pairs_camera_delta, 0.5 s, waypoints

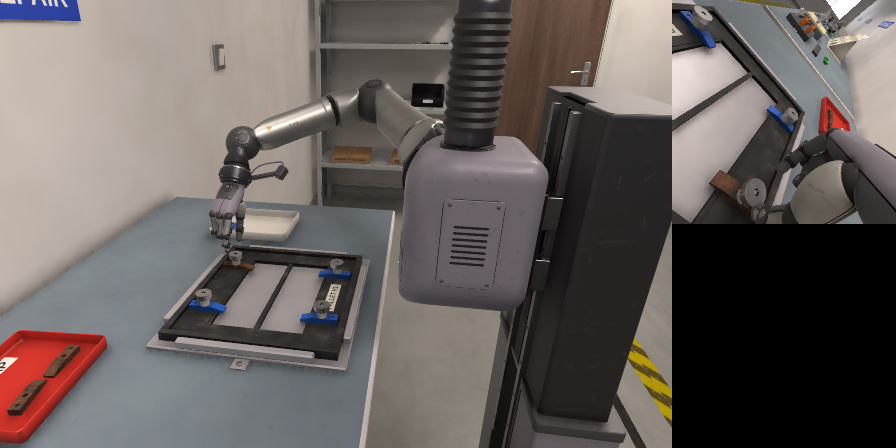R -205 36 901, -1 92 39, -28 38 -88, 22, tips 12 15 104, 12 63 105, 5 36 62, -9 33 55. Base. Camera 458, 0 -92 -40

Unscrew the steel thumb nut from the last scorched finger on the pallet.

position x=+1 y=+23 z=+13 rotation rx=+0.2 ry=+0.3 rz=+0.0 grip=-1 thumb thumb_x=+0 thumb_y=+1 thumb_z=+0 index index_x=+0 index_y=+0 index_z=+0 middle middle_x=+0 middle_y=+0 middle_z=+0 ring ring_x=+0 ring_y=+0 ring_z=+0 | base forward=+0 left=+0 turn_left=+0.0
